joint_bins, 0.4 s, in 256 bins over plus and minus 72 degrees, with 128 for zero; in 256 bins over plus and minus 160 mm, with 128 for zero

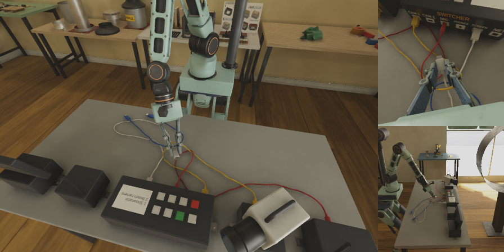R joints 30 23 15 132 67 16 -111, 480 -23 880, 40 26 -88, 52 -85 -1, 20. Torso joints 330. Base. Camera 841 112 1398, -68 -15 -72, -22 98 0

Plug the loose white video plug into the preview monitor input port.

104 117 101 121 92 135 187 1 128 128 128 128
